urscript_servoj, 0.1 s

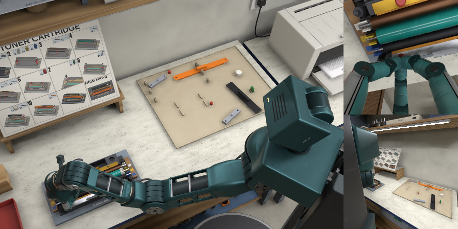R joints -35 54 80 -14 -96 -166, 568 303 71, 0 -1 -100, -97 -24 0, 0, tips 0 -6 152, 5 3 152, -5 3 153. Torso joints 461. Base. Camera 36 581 1252, 30 -51 -80, -85 -53 3
servoj([-0.6028, 0.9466, 1.3948, -0.2381, -1.6769, -2.8894])
rq_move(255)
set_thumb([0.000, -0.006, 0.152])
set_index([0.005, 0.003, 0.152])
set_middle([-0.005, 0.003, 0.153])
set_torso([0.461])
set_base([0.000, 0.000, 0.0000])

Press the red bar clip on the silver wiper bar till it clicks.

servoj([-0.6019, 0.9387, 1.3871, -0.2376, -1.6675, -2.8879])
rq_move(172)
set_thumb([0.000, 0.025, 0.129])
set_index([-0.031, -0.018, 0.115])
set_middle([0.032, -0.019, 0.114])
set_base([0.000, 0.000, -0.0003])
